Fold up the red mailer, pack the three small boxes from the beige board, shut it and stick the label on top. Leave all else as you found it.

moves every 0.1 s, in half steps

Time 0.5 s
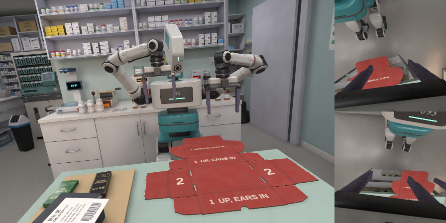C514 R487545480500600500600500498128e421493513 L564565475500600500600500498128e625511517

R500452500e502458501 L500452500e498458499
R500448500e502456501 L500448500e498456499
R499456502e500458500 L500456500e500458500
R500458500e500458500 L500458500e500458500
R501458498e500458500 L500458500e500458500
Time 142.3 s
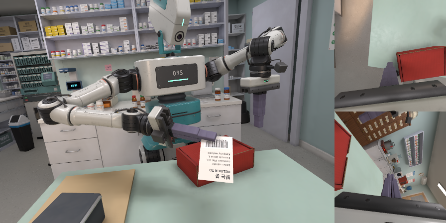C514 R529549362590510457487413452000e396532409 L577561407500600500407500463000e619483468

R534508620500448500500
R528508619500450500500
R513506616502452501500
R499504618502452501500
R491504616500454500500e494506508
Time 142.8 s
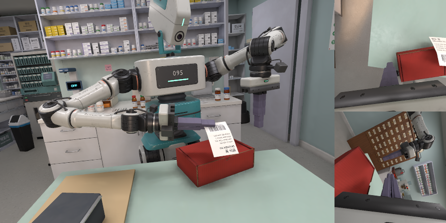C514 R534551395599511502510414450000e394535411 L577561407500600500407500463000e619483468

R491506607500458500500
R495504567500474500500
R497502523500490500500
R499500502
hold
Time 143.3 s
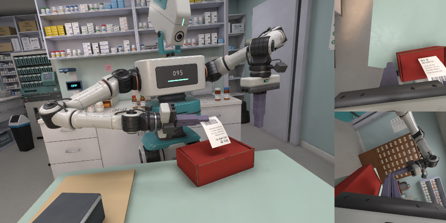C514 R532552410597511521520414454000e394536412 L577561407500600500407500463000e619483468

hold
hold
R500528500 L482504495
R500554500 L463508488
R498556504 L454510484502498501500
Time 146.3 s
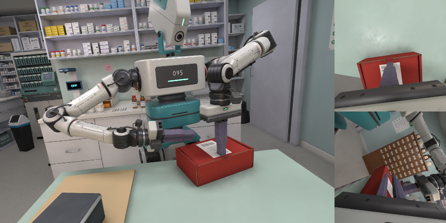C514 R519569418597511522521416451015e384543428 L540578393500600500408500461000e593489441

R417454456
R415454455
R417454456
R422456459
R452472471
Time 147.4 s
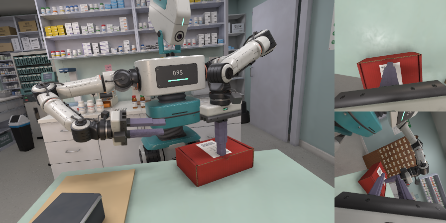C514 R493554404597511522521415451040e374519435 L540578393500600500408500461000e593489441

R499504497
hold
hold
hold
L500498500
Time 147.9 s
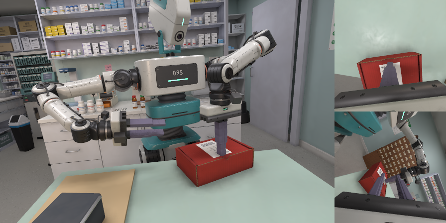C514 R493554404597511522521416450040e374519435 L540578393500600500408500461000e593489441

L498488504
L489486526
L481494546
L487504536
L496510513
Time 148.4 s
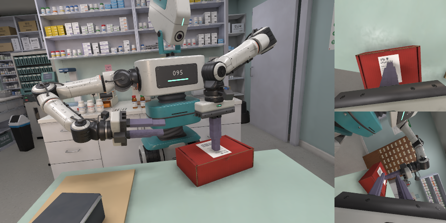C514 R493554404597511522521416450040e374519435 L537577400500600499408500461000e594486443

L500512500
L500510500
L500496500
L498486504
L489486526
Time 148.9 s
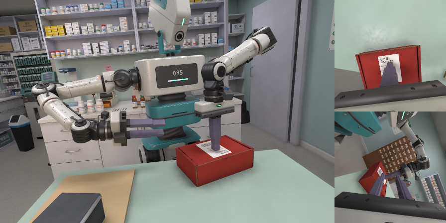C514 R493554404597511522521416450040e374519435 L536576401500600500408500461000e594486443

L480496548
L484504537
L494510513
L499512502
L500510500
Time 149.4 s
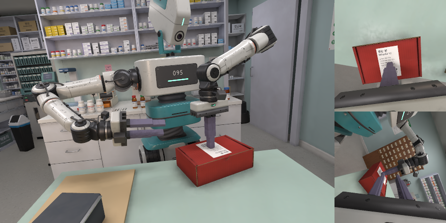C514 R493554404597511522521416450040e374519435 L534578407500600500408500461000e594485443

L500496500
L497486505
L488486528
L480496548e494480508
L485504535
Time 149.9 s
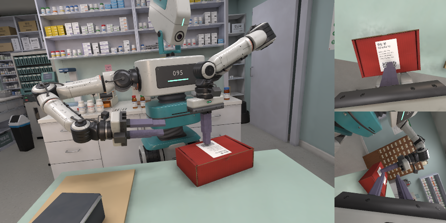C514 R493554404597511522521416450040e374520435 L531576414500600500408500461000e594482445

L496510513
L500512500
L500512500
hold
hold
hold
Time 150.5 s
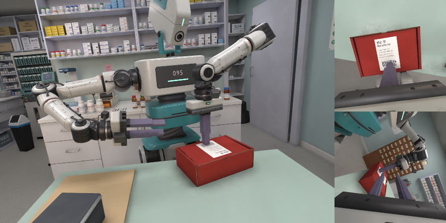C514 R493554404597511522521416450040e374519435 L531577414500600500408500461000e593482444

L504474500
L513442502500500500540
L538434508500500500500
L564444514
R502500501 L580454518
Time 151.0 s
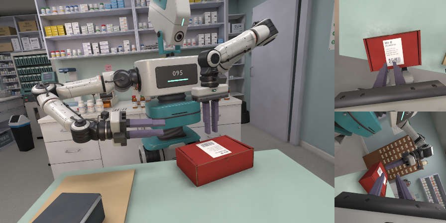C514 R492554404597511522521416450040e374520435 L536567415500600500408500461021e601478452

L584458520
L583458522
L582458519
L583458517e546498568
L578462519
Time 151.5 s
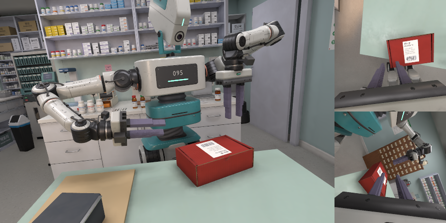C514 R493554404597511522521416450040e374519435 L559555421500600500408500461040e617477471

L547476513
L516494504
hold
hold
L500500500
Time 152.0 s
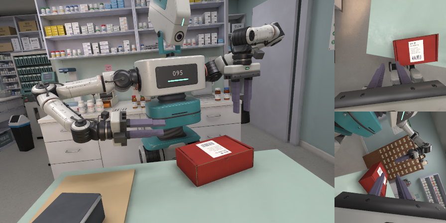C514 R493554404597511522521416450040e374519435 L567550423500600500408500461040e620478476

hold
hold
hold
hold
hold
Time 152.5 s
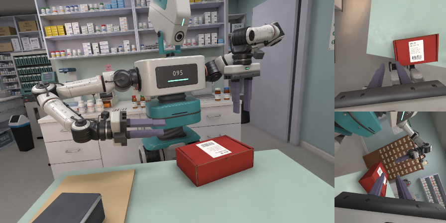C514 R493554404597511522521416450040e374519435 L568550423500600500408500461040e620478476

hold
hold
hold
hold
hold
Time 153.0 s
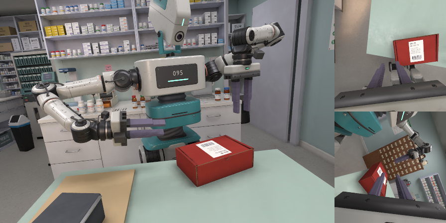C514 R493554404597511522521416450040e374519435 L568550423500600500408500461040e620478476

done
